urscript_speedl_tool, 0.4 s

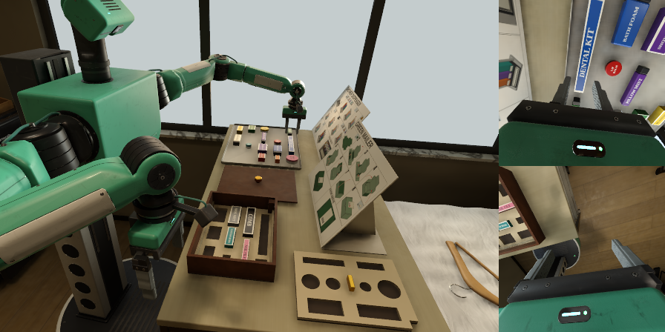R -134 434 392, 1 100 0, -19 0 -98, 110. L 235 577 1385, 0 100 0, -100 0 8, 42. Base. Camera 1469, 2 49 87, 100 -4 0

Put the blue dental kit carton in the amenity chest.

speedl(in_tool([0.000, 0.000, 0.000, 0.00, 0.00, 0.00]), a=5) # right
rq_move(0) # right
speedl(in_tool([0.091, 0.000, 0.054, 0.00, 0.00, 0.00]), a=5) # left
rq_move(159) # left
set_base([0.000, 0.000, 0.000])
